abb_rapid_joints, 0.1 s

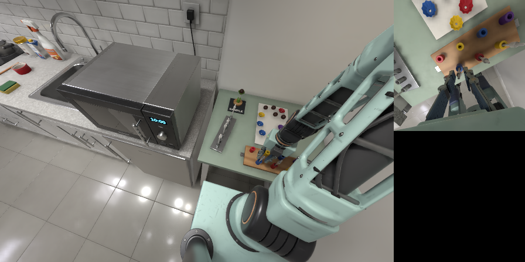R joints 11 21 -5 142 7 17 -7, 315 -79 94, 0 0 -100, -26 -97 0, 26. Torso joints 450. Camera -14 155 722, 51 15 -85, 29 -96 0
MoveAbsJ [10.9,20.9,-5.2,142.2,7.2,17.1,-7.4], vmax, fine, tool0;
g_MoveTo 25.6;
Set_torso [450.0];

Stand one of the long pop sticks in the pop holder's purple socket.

MoveAbsJ [10.5,19.7,-5.6,142.2,6.8,18.2,-7.1], vmax, fine, tool0;
